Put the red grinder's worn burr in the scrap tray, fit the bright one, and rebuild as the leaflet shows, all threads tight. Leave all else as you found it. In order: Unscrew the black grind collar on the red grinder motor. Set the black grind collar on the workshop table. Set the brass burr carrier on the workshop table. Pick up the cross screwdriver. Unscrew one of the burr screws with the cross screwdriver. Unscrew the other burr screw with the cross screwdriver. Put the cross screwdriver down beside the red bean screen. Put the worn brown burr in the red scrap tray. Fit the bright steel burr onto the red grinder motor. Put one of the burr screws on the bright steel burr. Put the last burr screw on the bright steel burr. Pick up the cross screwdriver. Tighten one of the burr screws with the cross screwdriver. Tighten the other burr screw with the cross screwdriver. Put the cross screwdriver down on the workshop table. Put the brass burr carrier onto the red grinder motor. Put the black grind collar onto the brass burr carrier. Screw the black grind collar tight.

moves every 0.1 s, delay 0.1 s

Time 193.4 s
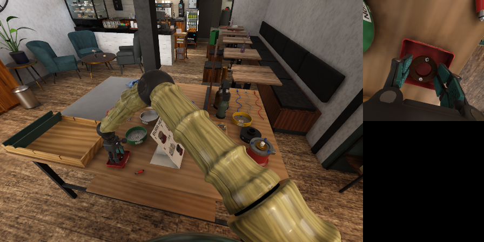C541 R402693394501600500488500401062e483554354 E484540

R500510500
R500506499
R500502500
hold
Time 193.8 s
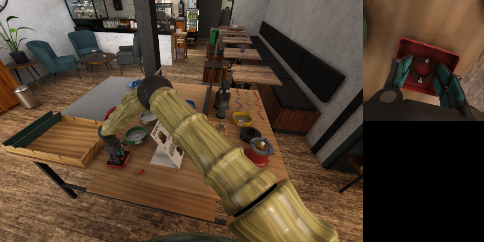C541 R402697394500600500488500401062e482558354 E484540

hold
hold
R500501500
R500502500
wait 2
R500503500500500500515
R500503500500500500507
hold
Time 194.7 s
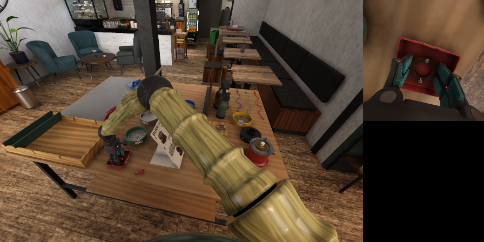C541 R402697395500600500488500401062e482559355 E484540

hold
hold
hold
R500489499
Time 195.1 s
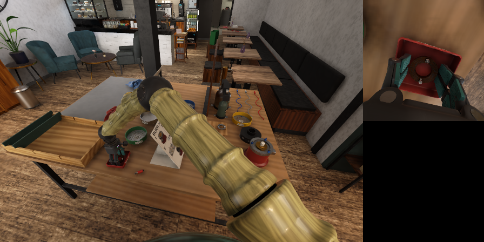C541 R402698394500600500488500401069e482559355 E484540

R500476499
R501458500500503500500
R504446501500506500500e513458498
R507439504500510500500
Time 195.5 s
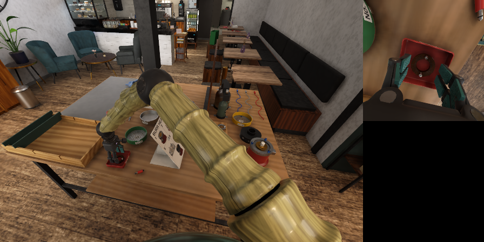C541 R402691394500600500488500401069e483551354 E484540

R512440505499512500500
R517441507499514500500
R522442509499516500500
R527445512499518500500
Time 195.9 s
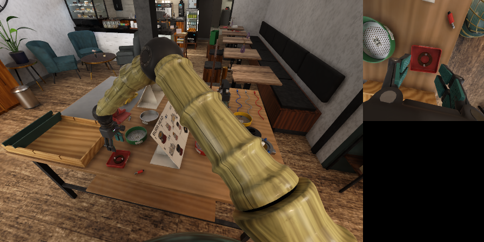C541 R407663396500600501470500405069e490530351 E484540

R533449515499520499500e528461494
R538454516499521499500e530463494
R542458518500522500500e530465493
R546462520500523500500e531468493
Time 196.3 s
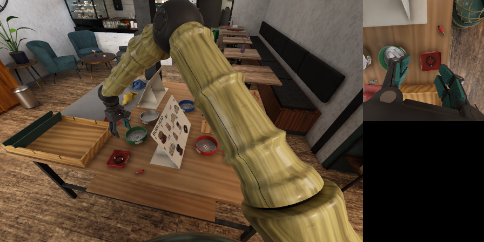C541 R419643401500600500448500415069e502512348 E484540

R550467521499524499500
R552473522499524499500
R553477523499524500500
R554481523500524500500
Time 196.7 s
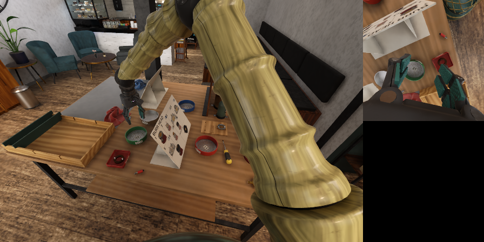C541 R439627410500600500422500438069e515499345 E484540

R556484524500525499500
R556489524500525499500e526491500
R555492525500524500500e526493501
R557496525500524500500e523495502
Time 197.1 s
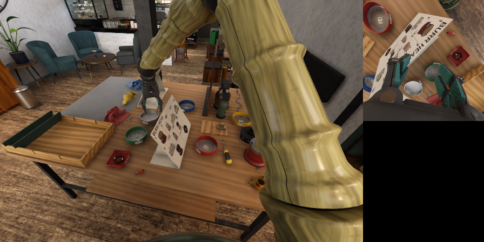C541 R462620420500600500404500470069e527492344 E484540

R557498524500524499500e520497502
R556500524500524499500
R555503524500524500500
R556507524500524500500
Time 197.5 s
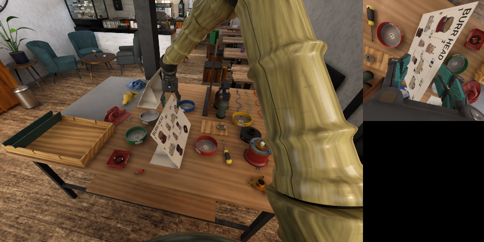C541 R487618431500600500400500507069e537491346 E484540

R556510524500524499500
R555512523500524499500
R554514523500524499500e517513512
R554517523500524499500
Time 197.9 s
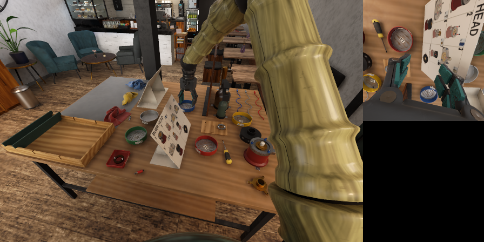C541 R514622443499600500411500546069e544495349 E484540

R553520523501524500500
R552524522501524500500
R551525522501523500500
R549528521500523499500
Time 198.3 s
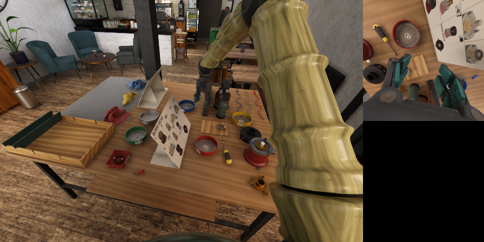C541 R537631453499600500434500575069e551503356 E484540

R548532520500523499500
R545536520501523500500
R543540518501523500500
R538544516501522500500
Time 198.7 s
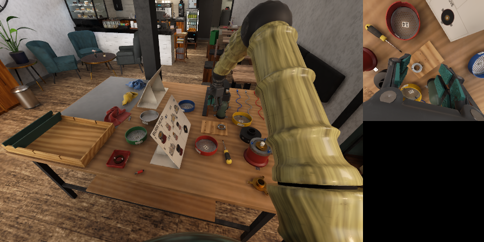C541 R556643461500600499460501592069e557517364 E484540

R533548514501522499500e512545518
R526553512501520499500e509548517
R520555509501518500500
R511546505501514500500
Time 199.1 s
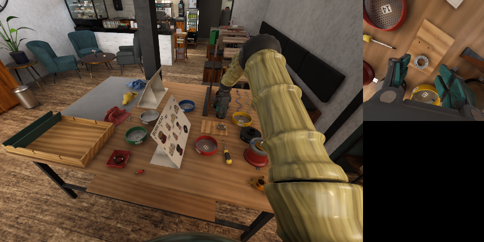C541 R574665469500600499496501600069e561537372 E484540

R504534501501509500500
R500517499501504500500
hold
hold
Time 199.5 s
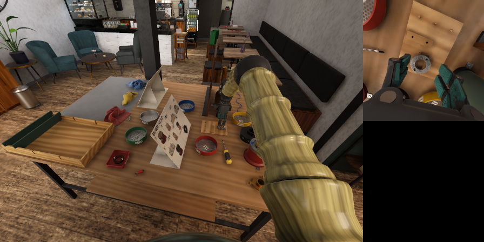C541 R577681470500600500511500599069e562550375 E484540

hold
R499500500
hold
hold
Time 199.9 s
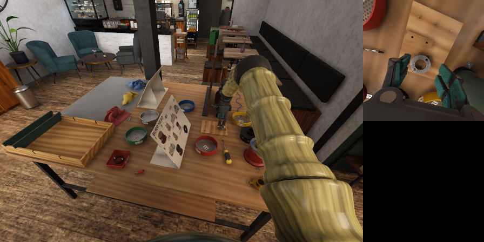C541 R577681470500600500511500599069e562550375 E484540

R498499500
hold
hold
hold
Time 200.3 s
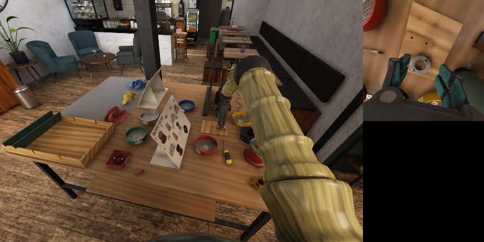C541 R577681470500600500511500599069e562550375 E484540

R501503498500494500509
R503506497500486500500
R505507496500478500500
R506507496500474500500
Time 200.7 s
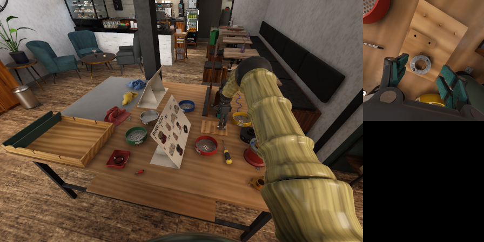C541 R578683470500600500497500600078e563551376 E484540

R505507496500476500500
R503507497500482500500
R501511499500491500500
R499516500
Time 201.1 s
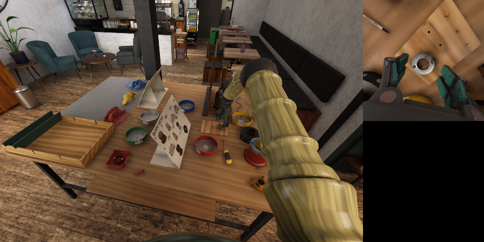C541 R580686468500600500467500594078e568552375 E484540

R500517500
R500515499501500500500
R500510499
R499506499
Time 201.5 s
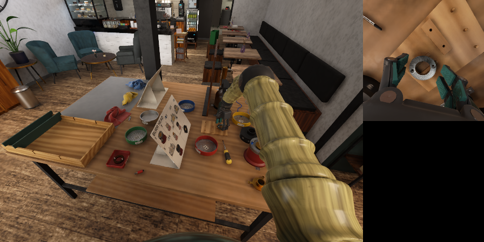C541 R580694468500600500465500594078e568558376 E484540

hold
hold
hold
R500499499
R500499499500500500460
